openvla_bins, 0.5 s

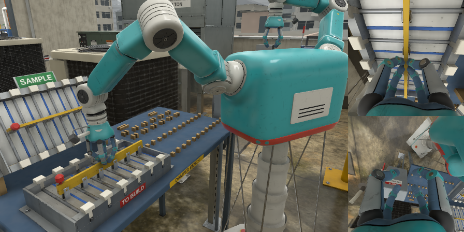R 468 -342 1202, 1 94 34, -90 15 -40, 40, tips 0 -27 123, 26 0 123, 0 26 123, -26 0 123. L -219 138 794, 9 95 30, -98 14 -16, 7, tips 0 10 123, 11 0 123, 0 -11 123, -11 0 122. Base. Camera 488, -1 -94 -34

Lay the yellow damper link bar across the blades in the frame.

128 128 128 128 128 128 81 128 128 128 128 128 128 128 128 128 128 128 128 129 130 129 133 125 135 16 128 153 147 160 127 159 128 96 160 96 127 158 128 128 128
